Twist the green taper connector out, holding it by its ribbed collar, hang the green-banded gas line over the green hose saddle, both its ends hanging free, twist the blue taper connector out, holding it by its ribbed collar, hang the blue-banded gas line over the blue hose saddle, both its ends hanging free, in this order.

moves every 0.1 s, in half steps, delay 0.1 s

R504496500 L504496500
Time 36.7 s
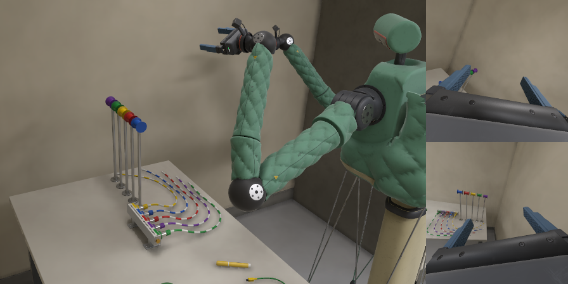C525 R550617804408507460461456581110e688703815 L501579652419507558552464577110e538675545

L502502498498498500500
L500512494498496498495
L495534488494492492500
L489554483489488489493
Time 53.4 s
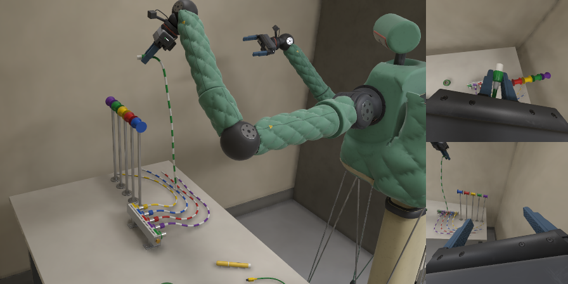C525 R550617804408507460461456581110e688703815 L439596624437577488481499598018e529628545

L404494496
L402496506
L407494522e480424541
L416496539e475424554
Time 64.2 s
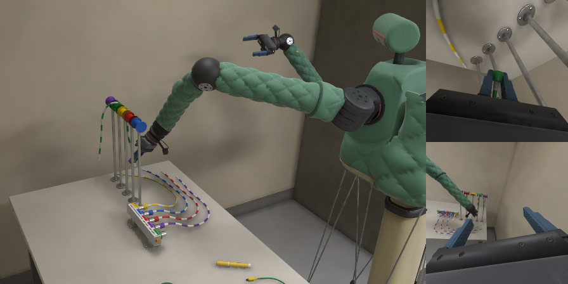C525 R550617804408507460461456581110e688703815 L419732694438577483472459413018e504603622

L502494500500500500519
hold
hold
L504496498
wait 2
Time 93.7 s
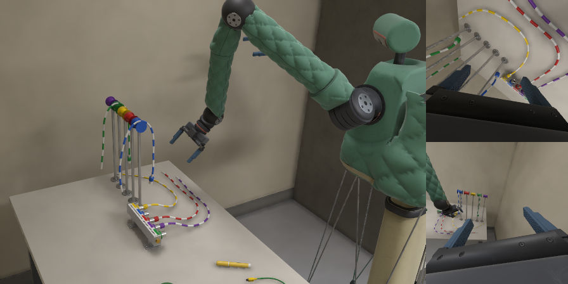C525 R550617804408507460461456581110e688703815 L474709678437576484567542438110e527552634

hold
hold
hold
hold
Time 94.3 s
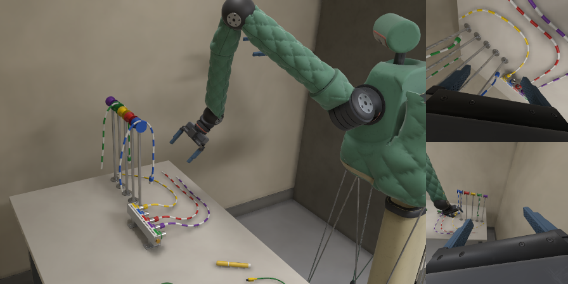C525 R550617804408507460461456581110e688703815 L474709678437576484567542438110e527552634

done
